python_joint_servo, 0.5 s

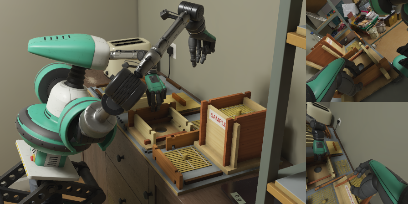R joints 10 133 44 83 140 -82 -8, 497 -248 379, -1 0 -100, 82 57 0, 31, tips 15 24 124, 24 70 125, 6 69 125, -10 40 66, -21 39 59. L joints 116 47 -81 113 118 -66 -26, 451 18 102, -3 -4 -100, 4 100 -4, 24, tips 15 -28 124, 23 -66 125, 6 -67 125, -10 -40 66, -21 -39 60. Torso joints 98. Base. Camera -234 -1419 842, 39 82 -41, 90 -43 0
right.servo_j([0.183, 2.318, 0.775, 1.443, 2.450, -1.431, -0.142])
right.gripper.move(0.031)
right.move_thumb(0.015, 0.024, 0.124)
right.move_index(0.024, 0.070, 0.125)
right.move_middle(0.006, 0.069, 0.125)
right.move_ring(-0.010, 0.040, 0.066)
right.move_little(-0.021, 0.039, 0.059)
left.servo_j([2.031, 0.814, -1.409, 1.968, 2.056, -1.155, -0.460])
left.gripper.move(0.024)
left.move_thumb(0.015, -0.028, 0.124)
left.move_index(0.023, -0.066, 0.125)
left.move_middle(0.006, -0.067, 0.125)
left.move_ring(-0.010, -0.040, 0.066)
left.move_little(-0.021, -0.039, 0.060)
torso.move(0.098)
base.move(0.000, 0.000, 0.000)

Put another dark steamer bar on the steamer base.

right.servo_j([0.182, 2.316, 0.773, 1.447, 2.449, -1.428, -0.141])
right.move_ring(-0.010, 0.040, 0.065)
left.servo_j([2.049, 0.648, -1.386, 1.580, 2.093, -1.290, -0.633])
left.move_thumb(0.015, -0.028, 0.125)
left.move_ring(-0.010, -0.041, 0.066)
torso.move(0.100)
